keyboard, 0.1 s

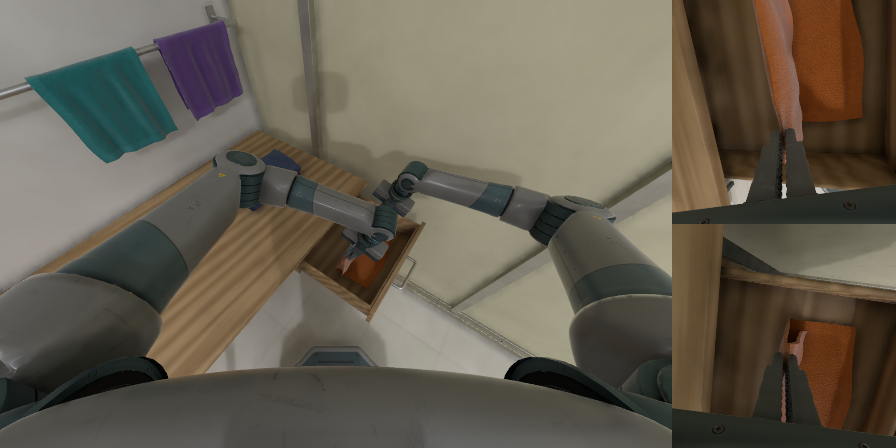R 153 689 520, -26 95 17, 79 31 -53, 5. L 46 691 358, -25 95 17, 79 30 -53, 5. Base. Head 0 54. Camera 1484, 0 82 58, 100 0 0

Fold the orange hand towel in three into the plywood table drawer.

R> d4 f5 s4 x5 L> d6 f5 s3 z2
